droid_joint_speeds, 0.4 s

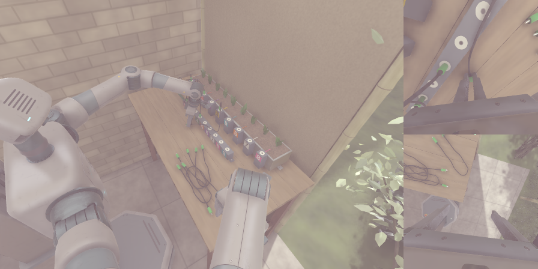R joints -4 115 15 124 -63 84 -143, 407 -446 260, 0 0 -100, 0 -100 0, 128. L joints 89 28 -101 75 -89 91 -3, 682 236 17, -14 16 -98, -76 -65 0, 12. Torso joints 634. Base. Camera 219 -554 885, 40 56 -73, 81 -59 -1

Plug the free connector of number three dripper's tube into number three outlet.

[0.00, 0.00, 0.00, 0.00, 0.00, 0.00, 0.00, 0.00, 0.00, -0.01, 0.00, -0.01, 0.00, 0.00, 0.00, 1.00, 0.000, 0.000, 0.000, 0.000]
